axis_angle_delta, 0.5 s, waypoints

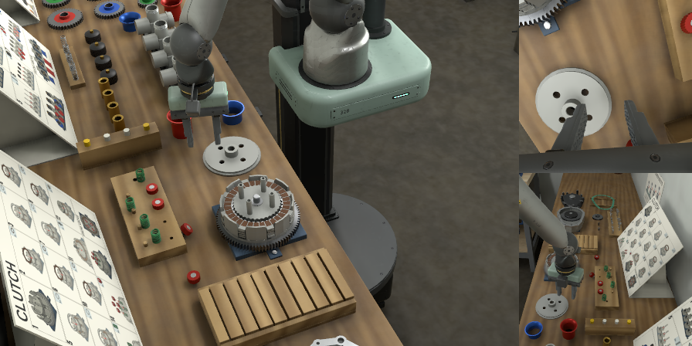R 174 -353 71, 1 0 -100, -27 -96 0, 43. Base. Camera 1284 -608 1024, -69 23 -68, 36 93 -5

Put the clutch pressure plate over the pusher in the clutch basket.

position: -0.2 4.5 -0.6; rotation: 0.36 0.69 0.63 0.7
base: 0.0 0.0 0.0
